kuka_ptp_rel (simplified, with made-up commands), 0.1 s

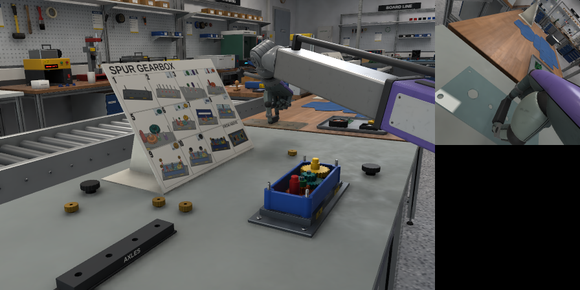R joints 10 101 317 -32 -82 59, 873 -235 924, 0 0 -100, 34 -94 0, 21, tips 15 17 122, 14 73 123, 7 32 72, -8 28 66, -17 31 58. Torso joints 467. Base. Camera 69 621 1137, 77 -59 -25, -61 -79 -2

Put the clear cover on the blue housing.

PTP_REL {A1 0.09, A2 0.00, A3 2.3, A4 0.03, A5 0.06, A6 -0.07}
GRIP(6.0)
SET_base({forward -1.5, left 1.3, turn_left 0.00})
